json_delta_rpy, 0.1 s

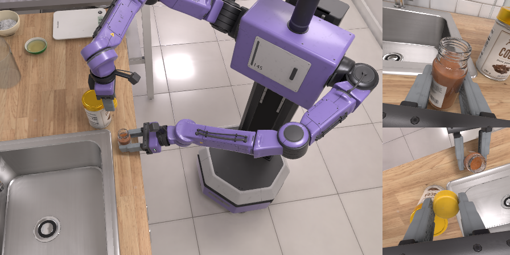R 561 -355 178, -1 0 -100, 79 61 -1, 38. L 594 -288 42, 57 -77 -28, -80 -60 0, 41. Camera 983 172 1079, -46 -26 -85, -57 82 6

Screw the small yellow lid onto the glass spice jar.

{"right": {"position": {"x": 11.0, "y": 11.4, "z": -7.0}, "rotation": {"roll": -0.4, "pitch": 0.1, "yaw": 1.6}, "grip": 0.30}, "left": {"grip": 0.33}}
